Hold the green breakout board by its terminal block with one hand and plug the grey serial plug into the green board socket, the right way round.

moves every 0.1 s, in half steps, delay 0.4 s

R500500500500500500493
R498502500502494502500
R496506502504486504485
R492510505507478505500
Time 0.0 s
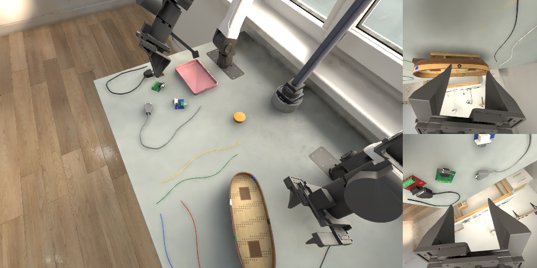C561 R464613377443569455536471411075 L559616258444577469522479405075

R488512505509472507486
R486516505511468509500
R484516505511464509487
R484516505511462509500
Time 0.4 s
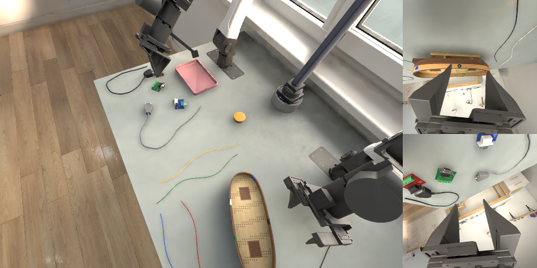C561 R464614378446569452544474414056 L559616258444577469522479405075

R484516505511462511500
R484518505511462511500
R485522507511464509500
R485526507511464507500
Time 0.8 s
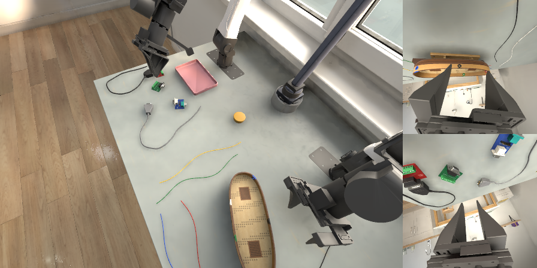C561 R461618379455571446564484425029 L559616258444577469522479405075

R487528507511466507500
R488526505509468507500
R490522505507474505500
R492514503504482504500
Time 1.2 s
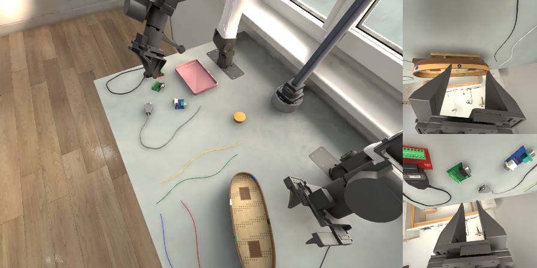C561 R458624381466573440584495446029 L559616258444577469522479405075

R496506500
hold
hold
R500508502500498500500
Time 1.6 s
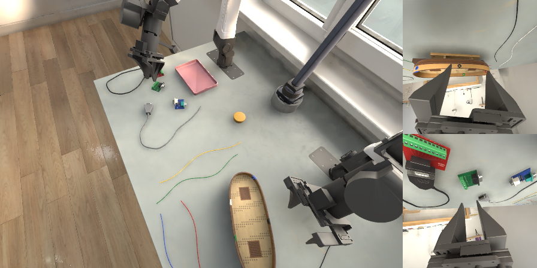C561 R457627382472574439591500459029 L559616258444577469522479405075

R500516502
R500524502500498500500
R502530502500498500500
R502532502
R500532502500498500500
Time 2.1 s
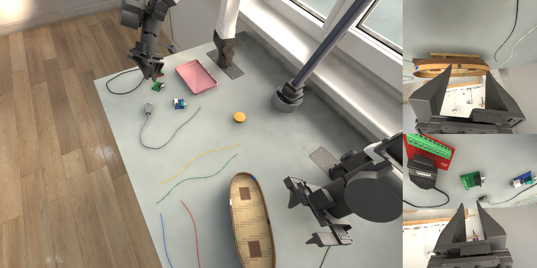C561 R456628382473574439592501460029 L559616258444577469522479405075

R500528502500498502500
R500524502
R500516502500498500500
hold
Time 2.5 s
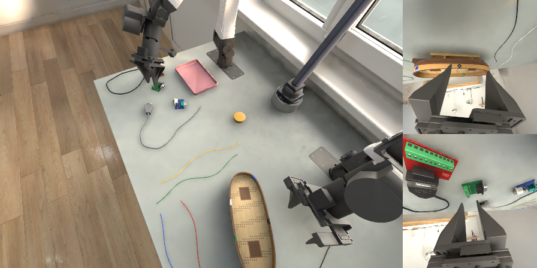C561 R456633382473574439592501461029 L559616258444577469522479405075

hold
R500506502502500500471
hold
hold
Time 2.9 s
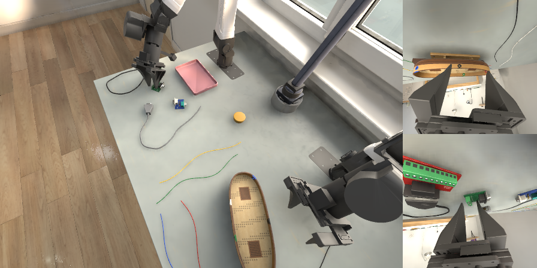C561 R456637382473574438593502463029 L559616258444577469522479405075

R502508504
hold
hold
R500500504502504498500
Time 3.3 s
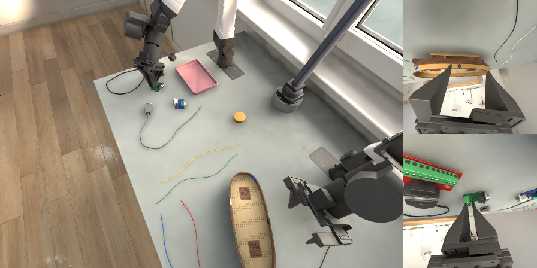C561 R456636382473573438593503463006 L559616258444577469522479405075

R500492500500508498500
R498486500500514500500
R496482500500520502500
R496484502498528502500
R498488504498536500500
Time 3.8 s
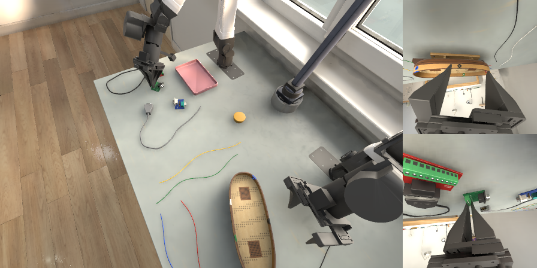C561 R456636382473574438592502462006 L559616258444577469522479405075

R501494506498538500500
R501496506498538500500
R499498506498540500500
R499498506498542500500
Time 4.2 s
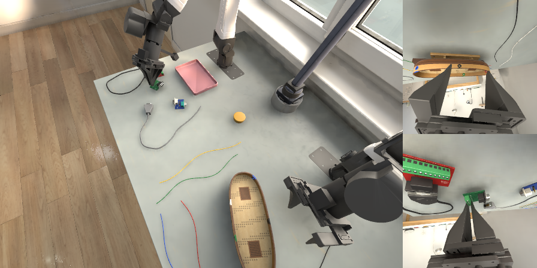C561 R456634382463573443585502447006 L559616258444577469522479405075

R499498506498540500500
R501500506498540500500
R500502504498536500500
R502506504500534500500
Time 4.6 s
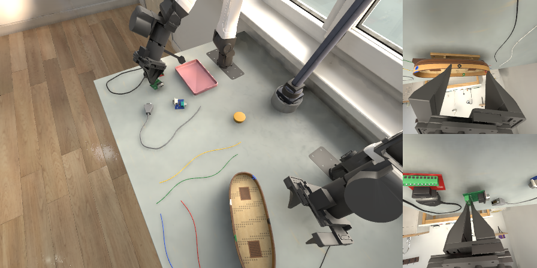C561 R456633383449573454567501426006 L559616258444577469522479405075

R502508504500528500500
R502512502498522500500
R500518500498514500500
R502520500500508498518
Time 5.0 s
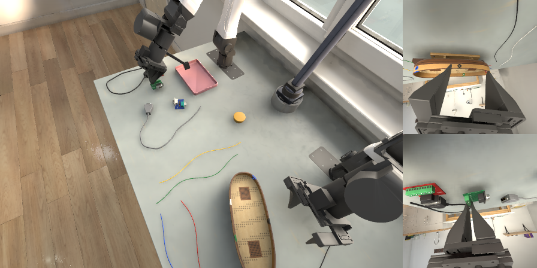C561 R456634384440573469546499411006 L559616258444577469522479405075

R502514500
hold
hold
hold
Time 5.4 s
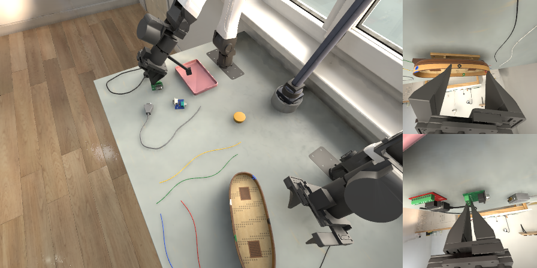C561 R456636385436573477533499406009 L559616258444577469522479405075

hold
R504496498
R504482496500498498500
R501472492500492500500
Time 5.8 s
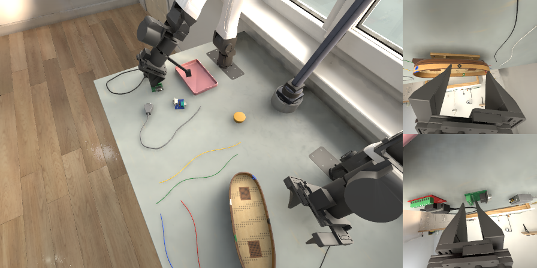C561 R456637385435573477532499405024 L559616258444577469522479405075

R499468486500484502506
R496470478500476504500
R498476474500468504506
R497484472500464502500
R497490468500460502504
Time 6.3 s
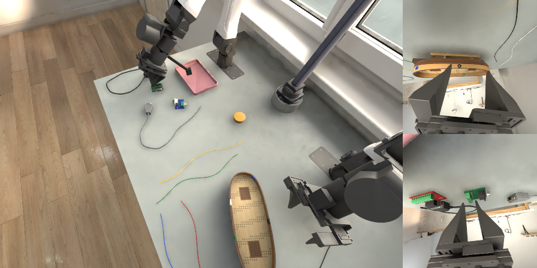C561 R456634384437574476535499406024 L559616258444577469522479405075

R497492468502460502500
R499494470502460500505
R499496470502460500500
R499496468502460500504
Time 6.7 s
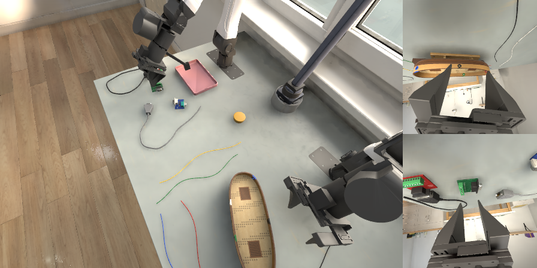C561 R456630379443573463555500416038 L559616258444577469522479405075

R499496472502462500500
R499496472502460500500
R499498472502460500500
R499500472502460500500
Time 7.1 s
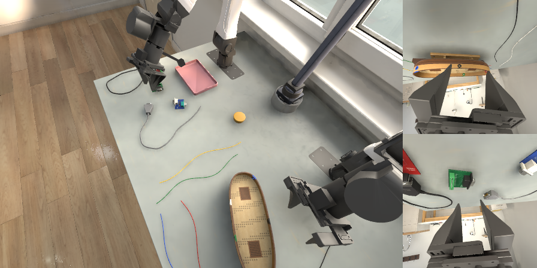C561 R456629373455573449576502435047 L559616258444577469522479405075

R501502472502462500500
R501506470502460500503
R501506470500460500500
R501508470500460500500
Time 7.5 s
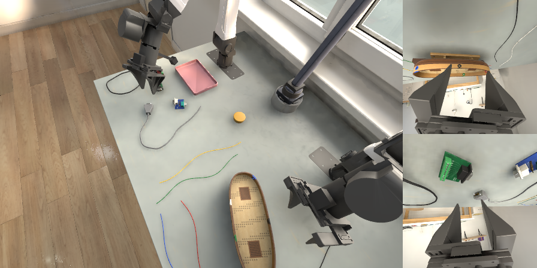C561 R456628366472574439592503461047 L559616258444577469522479405075

R503506470502460500500
R503506470502462500500
R502506476502468500500
R502506482500476498500
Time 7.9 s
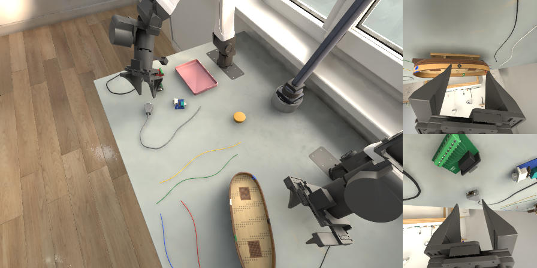C561 R456629361487574435599503484050 L559616258444577469522479405075

R503504490500486498500
R501502494500492500500
hold
hold
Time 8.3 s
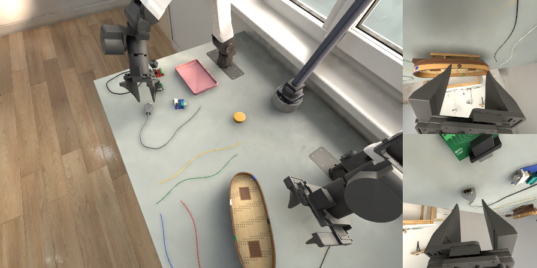C561 R456631356503575434600503508050 L559616258444577469522479405075

hold
R500512502500500498500
R500524504500502498500
R503532506500502500500
